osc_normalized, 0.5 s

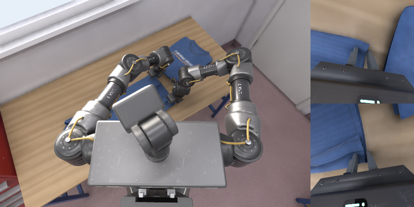R 436 -89 15, 10 17 -98, 54 -83 -8, 26. L 614 29 16, 18 22 -96, 55 -83 -9, 27. Base. Camera -34 -6 1021, 41 2 -91, 1 -100 -2

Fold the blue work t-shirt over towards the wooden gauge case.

[-0.013, 0.023, 0.001, -0.005, 0.011, 0.001, 0.64, -0.004, 0.015, 0.002, 0.002, 0.012, 0.003, 0.65, 0.000, 0.000, 0.000]
